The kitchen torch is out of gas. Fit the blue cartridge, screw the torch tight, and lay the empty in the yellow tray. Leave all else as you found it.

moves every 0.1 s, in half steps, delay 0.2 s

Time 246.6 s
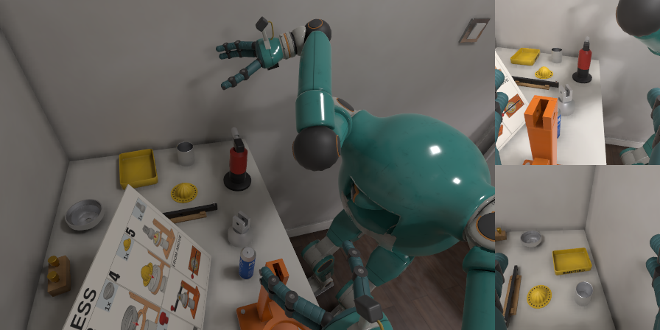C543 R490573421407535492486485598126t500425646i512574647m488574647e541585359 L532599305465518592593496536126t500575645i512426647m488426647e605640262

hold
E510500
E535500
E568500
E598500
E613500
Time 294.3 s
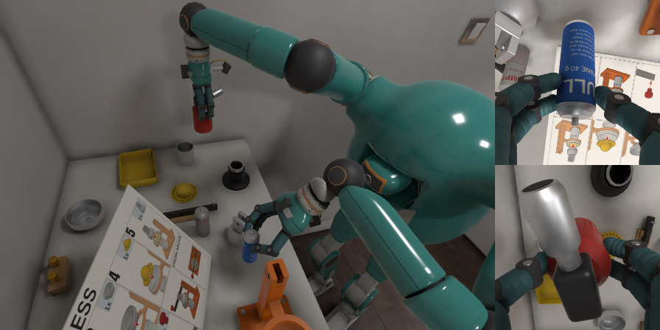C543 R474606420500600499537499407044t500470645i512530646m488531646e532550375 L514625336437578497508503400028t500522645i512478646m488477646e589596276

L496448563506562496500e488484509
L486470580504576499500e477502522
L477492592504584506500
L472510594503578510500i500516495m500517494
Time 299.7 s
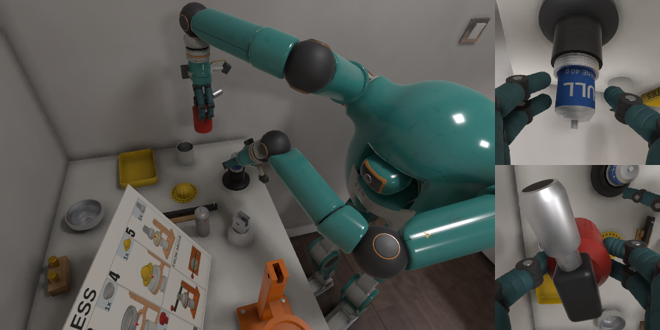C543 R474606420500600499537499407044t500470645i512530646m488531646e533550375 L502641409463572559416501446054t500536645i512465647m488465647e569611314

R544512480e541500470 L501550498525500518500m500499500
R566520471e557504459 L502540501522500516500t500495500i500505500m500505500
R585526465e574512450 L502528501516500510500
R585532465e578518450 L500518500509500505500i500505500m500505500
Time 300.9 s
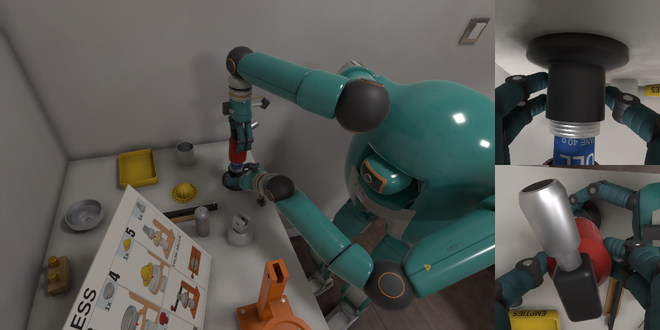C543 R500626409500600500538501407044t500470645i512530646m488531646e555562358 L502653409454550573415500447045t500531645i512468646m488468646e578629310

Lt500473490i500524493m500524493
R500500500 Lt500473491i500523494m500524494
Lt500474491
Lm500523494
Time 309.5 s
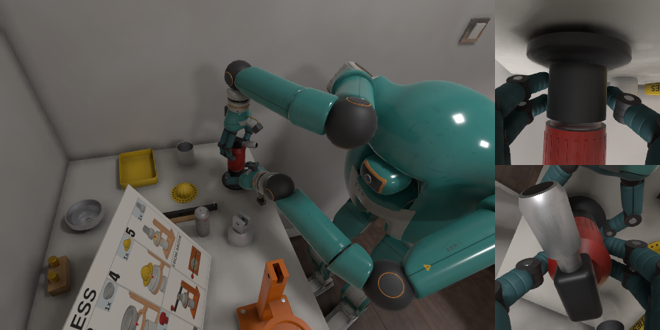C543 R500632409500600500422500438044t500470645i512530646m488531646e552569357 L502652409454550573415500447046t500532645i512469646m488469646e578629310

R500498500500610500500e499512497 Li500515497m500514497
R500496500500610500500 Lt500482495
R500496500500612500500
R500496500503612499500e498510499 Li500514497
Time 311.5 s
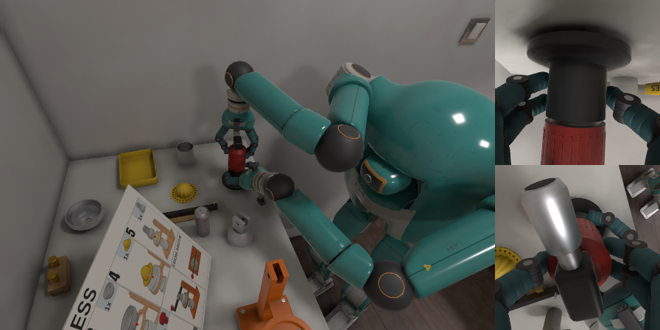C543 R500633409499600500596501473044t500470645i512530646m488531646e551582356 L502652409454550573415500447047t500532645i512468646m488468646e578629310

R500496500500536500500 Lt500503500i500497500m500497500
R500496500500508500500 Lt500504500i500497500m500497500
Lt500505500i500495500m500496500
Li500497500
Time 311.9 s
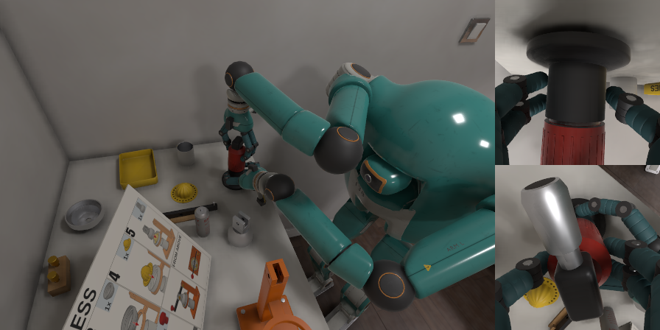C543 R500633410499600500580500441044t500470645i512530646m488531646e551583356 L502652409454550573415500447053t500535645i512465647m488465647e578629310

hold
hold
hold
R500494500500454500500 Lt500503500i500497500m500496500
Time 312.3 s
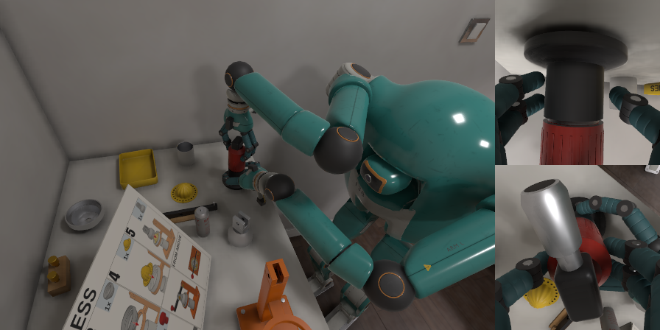C543 R500633410500600500581500441044t500470645i512530646m488531646e551583356 L502652409454550573415500447059t500539645i512462647m488463647e578629310

R500494500500410500500
R501494498500392500500e502486501 Li500497500m500497500
R503496499499390502500
R502494501499388502500
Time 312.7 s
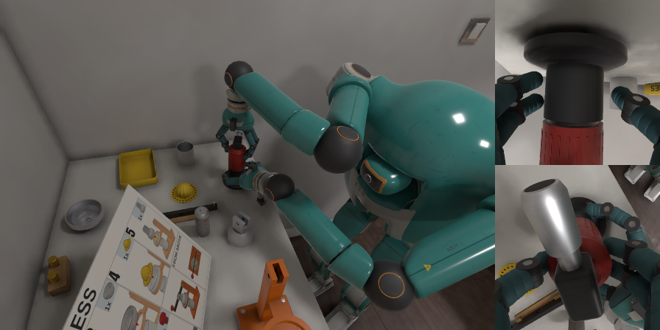C543 R500633409500600500599500488044t500470645i512530646m488531646e551582356 L502652409454550573415500447064t500541645i512460647m488459647e578629310

R502496501500388500500e502484501
R500496500500388500500
R500496500500388500500
R500496500500390500500e499484502
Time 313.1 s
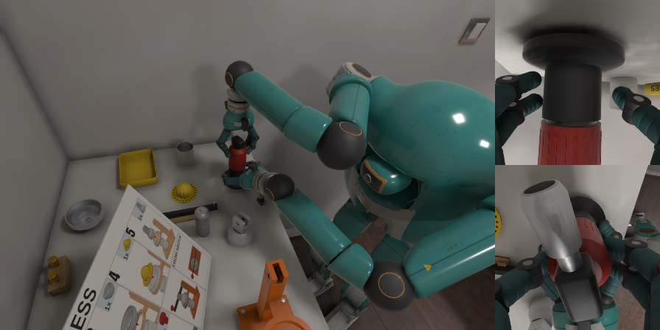C543 R500632409500600500576500565044t500470645i512530646m488531646e551579356 L502652409454550573415500447065t500541645i512459646m488459647e578629310

R500496500498388499500
R500494500497388501500
R500496500499388502500
R503496499499388502500e503482503
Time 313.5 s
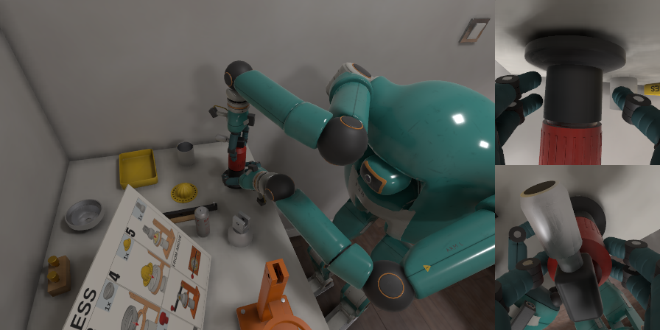C543 R500632410500600499504501600044t500470645i512530646m488531646e551577356 L502652409454550573415500447065t500541645i512459646m488459647e578629310

R503496499500390500500
R500494500500390500500
R500498500500388500500
R500496500499388502500e503478503
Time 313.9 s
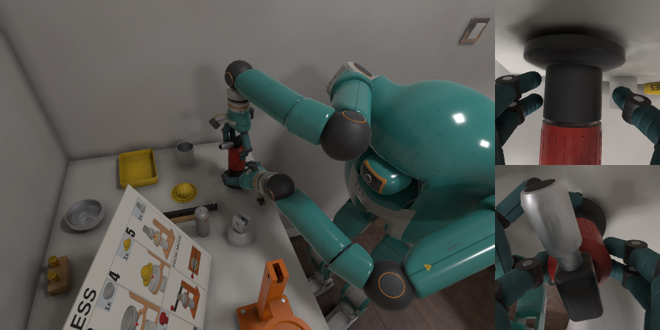C543 R500632409500600500430500572044t500470645i512530646m488531646e552575356 L502652409454550573415500447065t500541645i512459646m488459647e578629310

R500496500499388502500
R502494501500388500500
R502496501500388500500
R500496500498390499500
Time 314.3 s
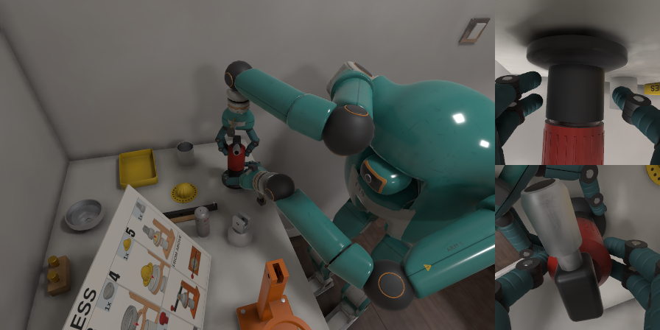C543 R500632410500600500400500497044t500470645i512530646m488531646e552571356 L502652409454550573415500447065t500541645i512459646m488459647e578629310

R500496500498390499500e501476504 Lt500496500i500504500m500504500
R500496500499390502500 Lt500489500i500512500m500512500
R500496500499388502500 Lt500492500i500506500m500506500
R500496500500388500500 Lt500498500i500502500m500502500
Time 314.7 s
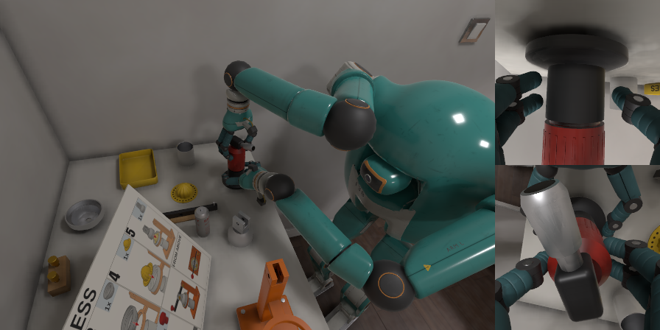C543 R500633409500600500433500426044t500470645i512530646m488531646e553568357 L502653409454550573415500447058t500538645i512463647m488463647e578629310

R500496500500388500500 Lt500499500i500501500m500501500
R500494500500390500500e502476507 Lt500487497i500511498m500511498
R502494501500396500500 Lt500474492i500521495m500521495
R503496499500434500500 Lt500468489i500526493m500526493
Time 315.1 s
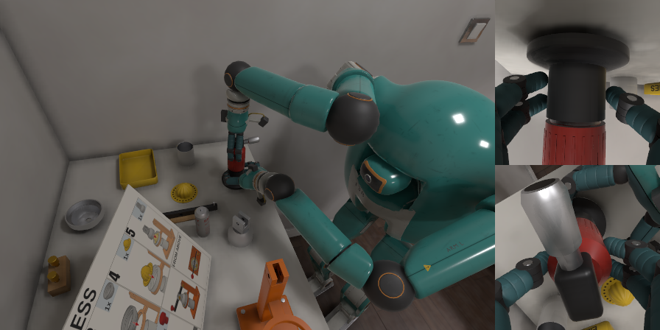C543 R500632410500600501509501400044t500470645i512530646m488531646e553565358 L502652409454550573415500447049t500533645i512467647m488467647e578629310

R503498499500482500500 Lt500472490i500522494m500523493
R501496498500542500500 Lt500475492i500521495m500522494
R500496500500586500500 Lt500477493i500519496m500520495
R500496500500606500500e496512499 Lt500479494i500518496m500518496
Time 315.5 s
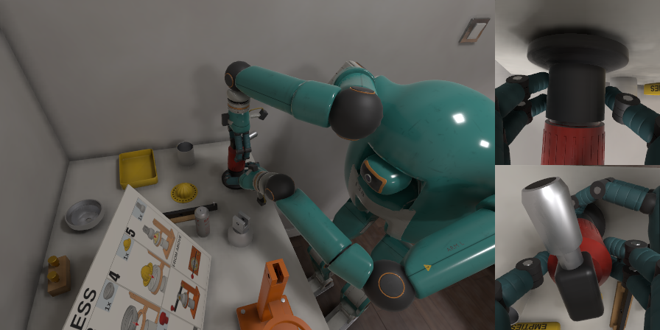C543 R500632409500600501524501403044t500470645i512530646m488531646e554564358 L502652409454550573415500447045t500531645i512469646m488468646e578629310

R500496500500610500500 Lt500480494i500517496m500517496
R500496500500612500500 Lt500481495i500516497
R500498500500612500500e496512499 Li500515497m500516497
R500496500500612500500 Lt500482495
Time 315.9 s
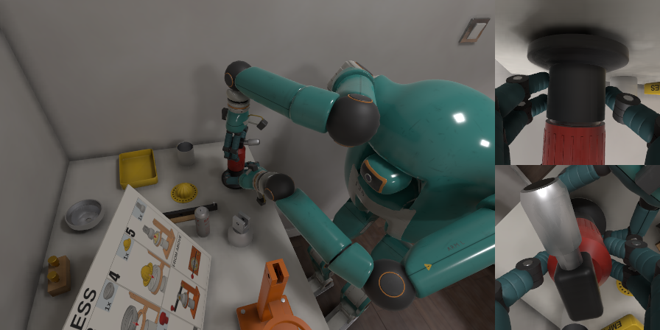C543 R500633409500600501448501415044t500470645i512530646m488531646e553568357 L502652409454550573415500447046t500531645i512469646m488468646e578628310

R500496500500610500500 Li500514497m500515497
R500496500500612500500
R500496500500612500500e496510501
R502496501501612498500
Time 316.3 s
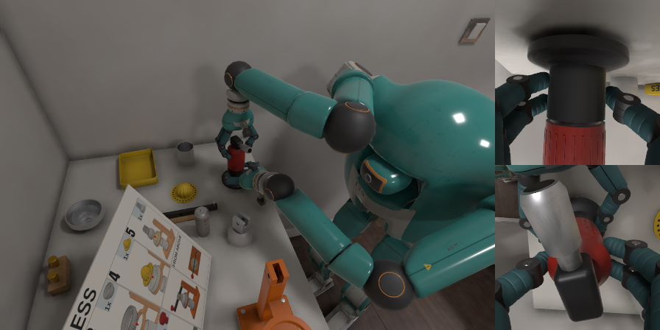C543 R500633409500600500402500480044t500470645i512530646m488531646e552572356 L502652409454550573415500447046t500532645i512469646m488468647e578628310

R502496501501612498500e499510497 Lt500483496m500514497
R500496500500612500500 Li500513498
R500496500500610500500e498508499
R502496501501612498500
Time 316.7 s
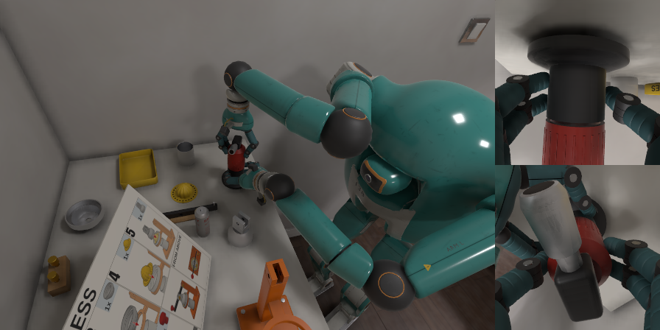C543 R500633409500600500418500558044t500470645i512530646m488531646e552574356 L502652409454550573415500447046t500532645i512469646m488468647e578629310

R502496501503612499500e500506500
R502496501502612501500
R502496501500612500500 Lt500485496
R502498501501612498500e498510499
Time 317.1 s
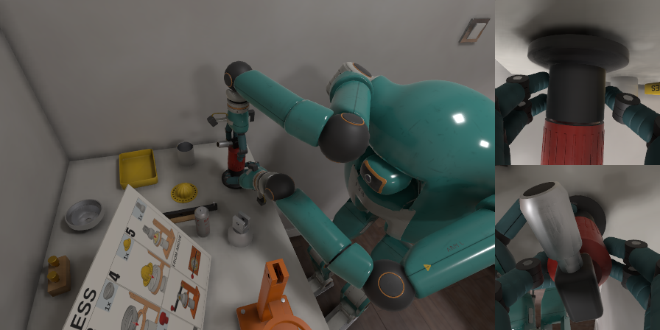C543 R500633409500600500486500599044t500470645i512530646m488531646e552576356 L502652409454550573415500447046t500531645i512468647m488468647e578629310

R500496500501612498500 Li500512498m500514497
R502496501503612499500
R502496501503612499500e501510498
R502496501500612500500 Lt500486497
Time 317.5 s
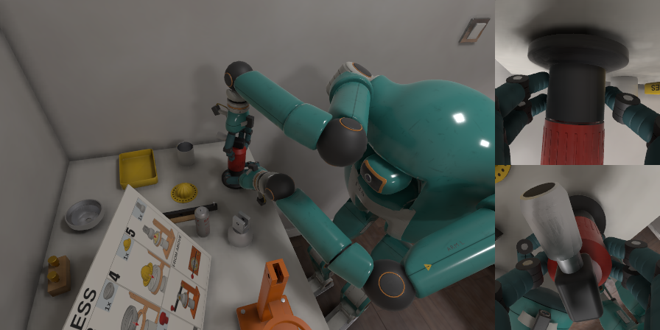C543 R500633409500600500563500578044t500470645i512530646m488531646e551579356 L502652409454550573415500447046t500531645i512468647m488468647e578628310

R502496501500612500500e497504501
R502496501501612498500
R502496501501612498500 Lt500489498i500509498m500510498
R502496501501612498500e497506501 Lt500496499i500503499m500504499
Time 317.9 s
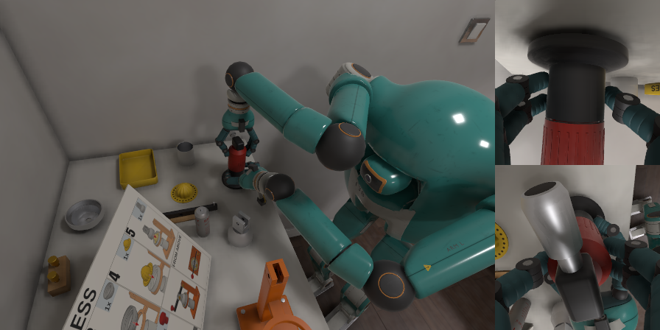C543 R500633409499600500600501507044t500470645i512530646m488531646e551582356 L502652409454550573415500447046t500531645i512468647m488468647e578629310

R503496499501604498500 Lt500501500i500499500m500499500
R503496499501566498500 Lt500502500i500498500m500498500
Lt500503500i500497500m500497500
Lt500504500i500496500m500496500
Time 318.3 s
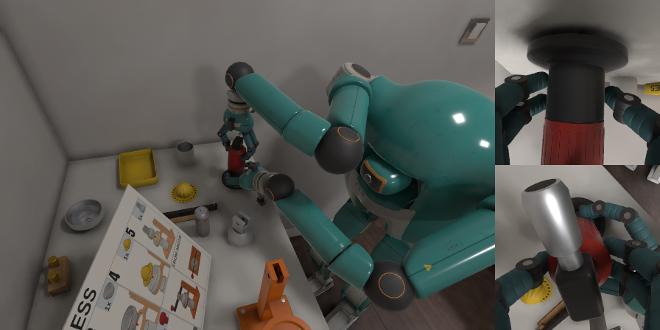C543 R500633410499600501582501442044t500470645i512530646m488531646e551584355 L502652409454550573415500447050t500533645i512466647m488466647e578629310

R500494500498500499500 Lt500506500i500495500m500496500
hold
Lt500503500i500498500m500499500
Li500501500
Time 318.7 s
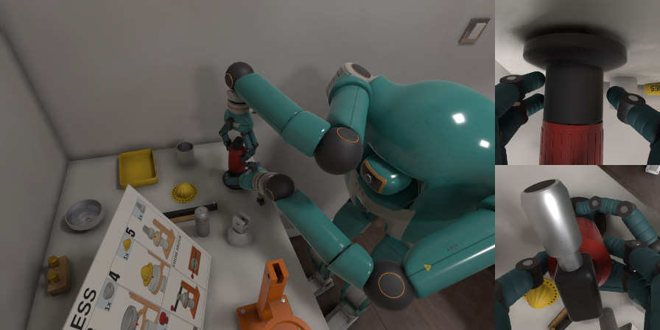C543 R500633410500600500581500441044t500470645i512530646m488531646e551583356 L502652409454550573415500447059t500538645i512462647m488462647e578629310

Li500501500
hold
R500496500500490500500 Lt500503500i500497500m500497500
R500496500500454500500
R500496500500418500500e503488499
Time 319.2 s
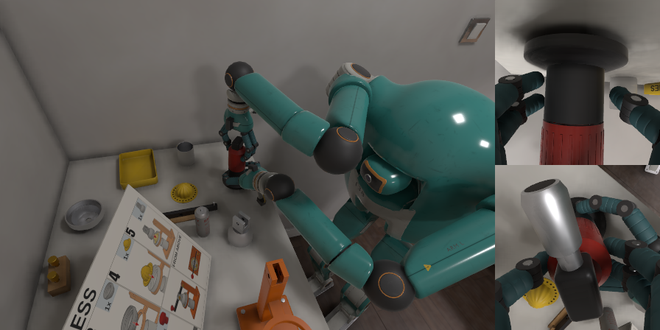C543 R500633410500600500581500442044t500470645i512530646m488531646e551583356 L502652409454550573415500447060t500539645i512462647m488462647e578629310

R500496500500400500500 Li500499500
R501496498499396502500
R502496501499396502500e502486501
R502496501500396500500
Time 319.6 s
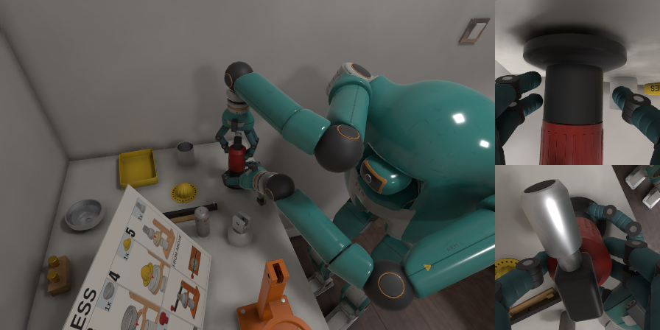C543 R500633409500600500600500497044t500470645i512530646m488531646e551582356 L502652409454550573415500447065t500541645i512459647m488459647e578629310

R500496500500396500500
R500496500500396500500e502486501
R500496500500396500500
R500496500500396500500 Lt500495500i500505500m500505500
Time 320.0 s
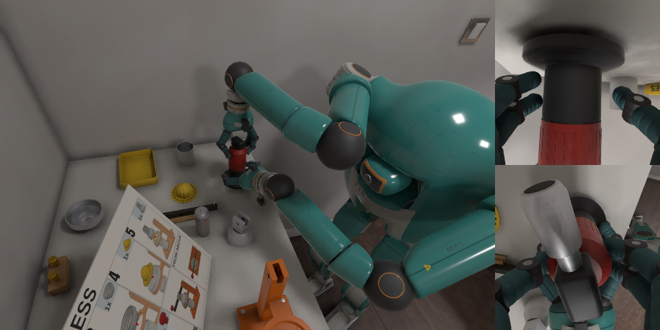C543 R500633409500600500574500567044t500470645i512530646m488531646e551580356 L502652409454550573415500447065t500542645i512459647m488459647e578629310

R502496501497398501500 Lt500492500i500508500m500508500
R503496499497396501500e502482501 Lt500491499i500507499m500507499
R501496498500396500500 Lt500497500i500503500m500503500
R500496500500396500500 Lt500495500i500505500m500499500
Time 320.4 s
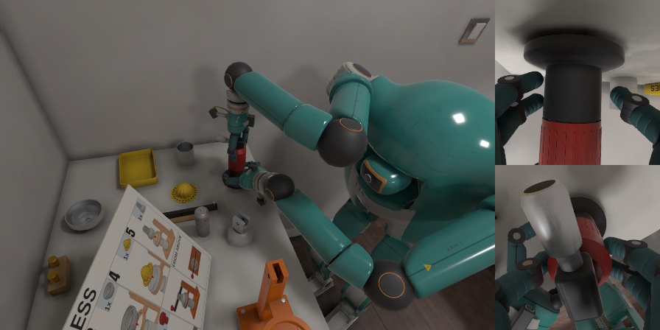C543 R500633410500600499507501600044t500470645i512530646m488531646e551577356 L502652409454550573415500447056t500537645i512464647m488463647e578629310

R500494500500396500500
R500496500499406502500e504484501 Li500505500
R500500500500442500500 L500504500t500493499i500506499m500507499
R502504501 L502508501t500481495i500516497m500517497
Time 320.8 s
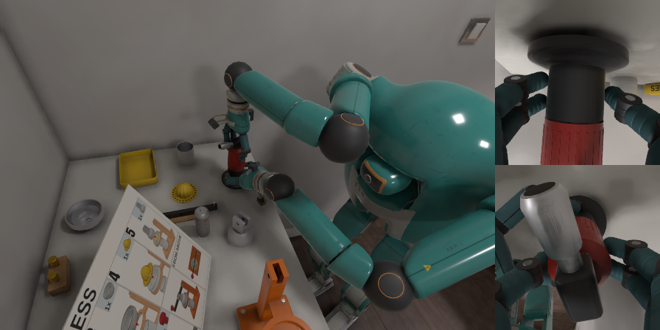C543 R500633409500600500436500577044t500470645i512531646m488531646e552575356 L502652409454550573415500447050t500532645i512466647m488464647e578629310

R502504501500498500500 L502508501t500471489i500524493m500525494
Lt500474491i500523494m500521495
hold
Lt500478493i500520495m500518496
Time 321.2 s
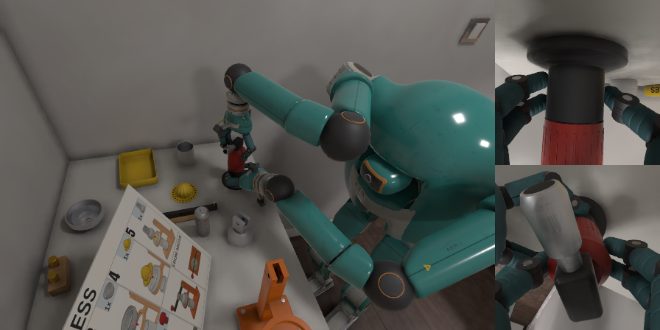C543 R500634409500600500425500566044t500470645i512530646m488531646e552575356 L502653409454550573415500447046t500530645i512468646m488467646e578629310

Lt500480494i500518496m500517497
Lt500481495i500517496m500516497
R500496500500510500500 Lt500477493i500520495m500519496
R500496500500550500500 Lt500470488i500526492m500525493
R500498500501590498500 Lt500468487i500527492
R500498500501608498500e498506499 Lm500526493
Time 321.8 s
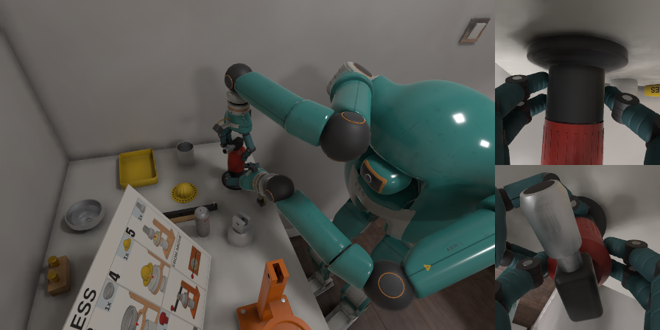C543 R500634409500600500435500576044t500470645i512530646m488531646e552576356 L502653409454550573415500447046t500530645i512468646m488467647e578629310

R500498500500610500500
R502496501502610501500 L500500500
R502496501503610499500e500506500
R502498501500610500500
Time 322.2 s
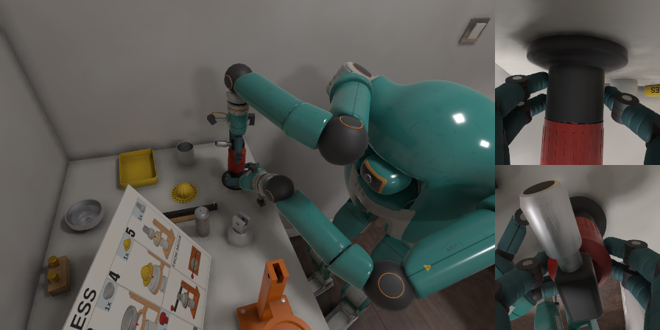C543 R500634409500600500510500600044t500470645i512530646m488531646e552578356 L502653409454550573415500447045t500530645i512468646m488467647e578629310

R502498501500612500500
R502498501501612498500e498508499
R500498500501608498500
R500498500501594498500
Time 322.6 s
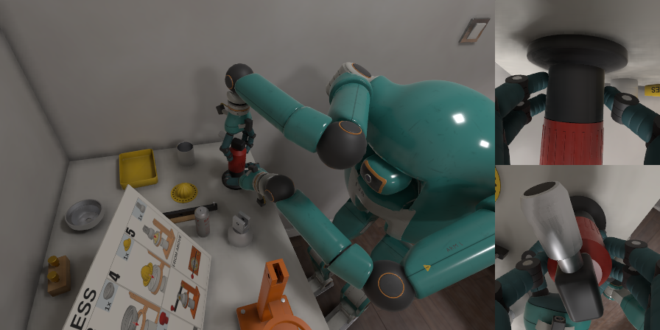C543 R500634409500600500579501561044t500470645i512530646m488531646e551580356 L502653409454550574415500447045t500530645i512468646m488467647e578629310

R502498501501580498500
R503496499500566500500e505500498
R503496499500550500500
R501498498501530498500m500473490
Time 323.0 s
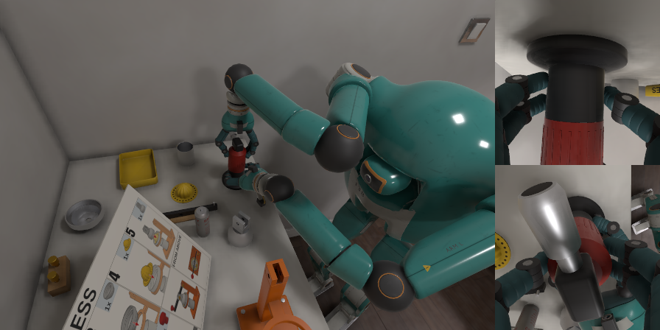C543 R500634410499600500600501507044t500470645i512530646m488532647e551582356 L502653409455550574415501448045t500530645i512468646m488467646e578629310

R500498500
hold
hold
hold
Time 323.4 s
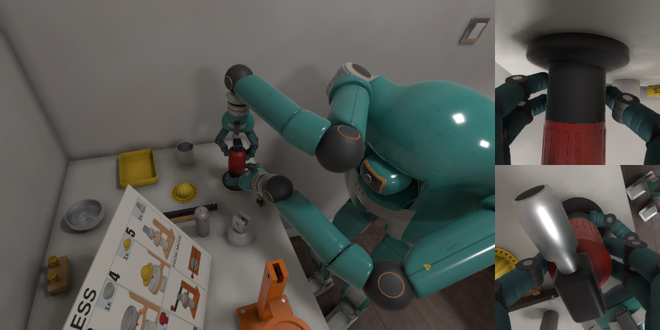C543 R500635409500600500600500496044t500470645i512530646m488532646e551582355 L502654409456551574414500449045t500531645i512469646m488469646e578629310

hold
hold
L496498499
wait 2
Rt500529489i500478494m500474491 Lt500469488i500525494m500522494
Rt500515496i500489498m500487497 Lt500484496i500512498m500511498
Rt500499500i500501500m500500501 Lt500501500i500500501m500500501
Rt500498500i500502500m500502500 L499500497t500502500i500499500m500498500
R502494501t500498500i500503500m500503500 L501498496t500503500i500498500m500497500
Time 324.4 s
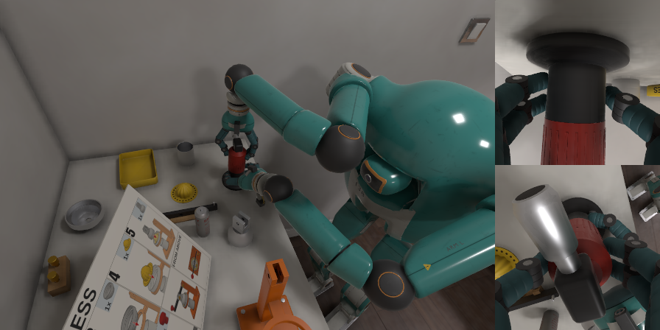C543 R500634409500600500600500496045t500469645i512531647m488532646e551582355 L502653409456551574414500449046t500531645i512468646m488468646e578629310

R502486501t500498500i500504500m500504500 L507494488t500503500i500497500m500497500
R500474500t500492500i500508500m500508500 L515486476t500508500i500493500m500493500
R500454500t500489500i500510500m500508500 L524476462
R500434500 L532470452t500505500i500496500m500496500
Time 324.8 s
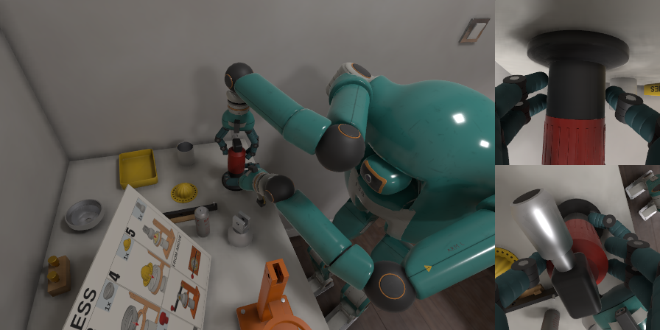C543 R500632410500600500600500494053t500464646i512534647m488535647e551580356 L503652407454550573415500447053t500535646i512465646m488464647e579629307

R501422498t500496500e502448507 L540468442
R498420493497500501500t500501500i500499500m500499500e507436509 L549468437
R492434480489498500500t500503500m500498500e505424517 L559472432
R481460463482496498500t500512499i500490499m500491499e502428518 L570480432e558496423
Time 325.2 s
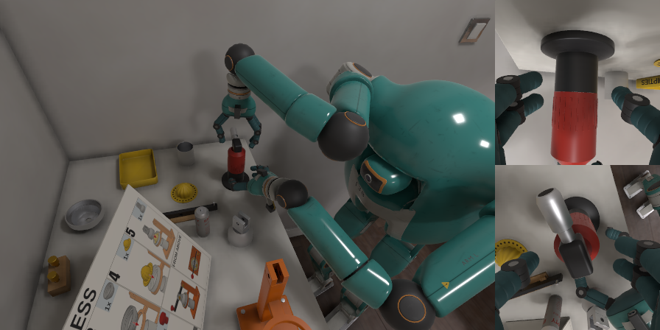C543 R500618409500600500600500494070t500455646i512542647m488542647e552570357 L510646396454550573415500447064t500541646i512460646m488460647e585628294

R470492449471496498500t500504500i500497500m500497500e488446521 L579490429e569498423
R461518439462496499500t500513498i500490499m500490499e478452526 L582490428e579494424
R454544432454494498500t500497500i500503500m500502500e459468530 L578492431e583490430
R452558433449494499500m500503500e442490530 L571494439e577486441
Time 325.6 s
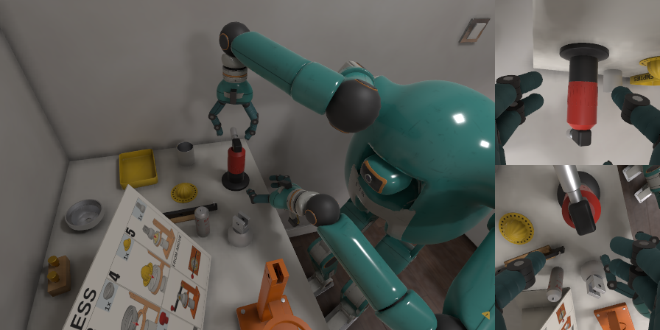C543 R495612400501599483600498496057t500463645i512536646m488537646e550557362 L526642381454550573415500447064t500541646i512460646m488460647e600627278

R451572437445494499500 L556496452e563486455
R454582445444494501500 L537498469e544490472
R461580456448496502500 L519498483e524492486
R468574465455496501500 Le508498495
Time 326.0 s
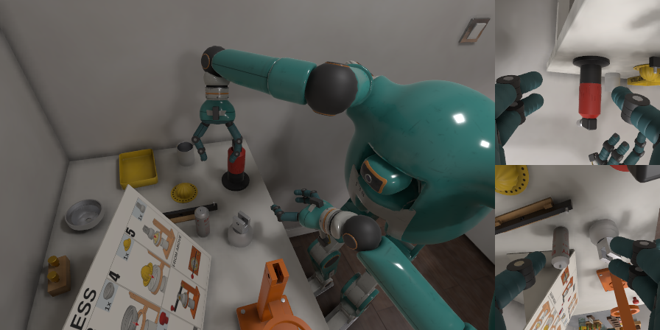C543 R485625385505586448600496502061t500460645i512538646m488538646e535558369 L540641369454550573415500447064t500541646i512460646m488460647e614625268

R477560475467498503500
R483542483478498503500
R491522490487500502500
hold
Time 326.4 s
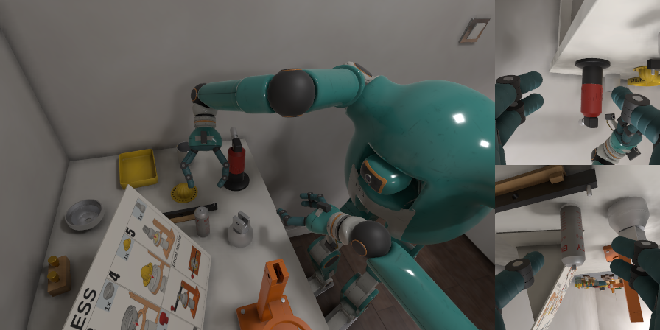C543 R479638377506567426600498505062t500460645i512539646m488539646e524566375 L541641368454550573415501447064t500541646i512460646m488460647e615624268

hold
hold
hold
hold
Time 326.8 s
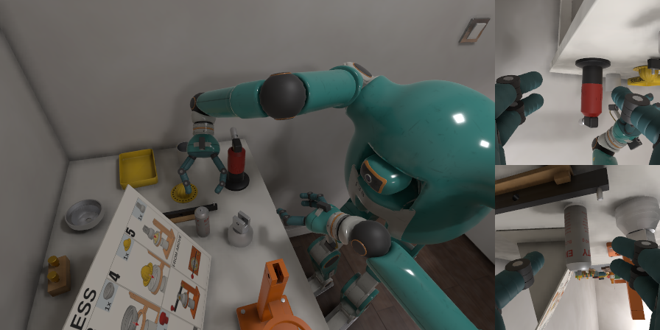C543 R479640377505564423600498506062t500460645i512539646m488539646e523567376 L541641368454550573415501447064t500541646i512460646m488460647e615624268

hold
L502500501
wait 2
Rt500501500i500499500m500499500
R499504491500498500500t500505500i500495500m500495500
R501506481
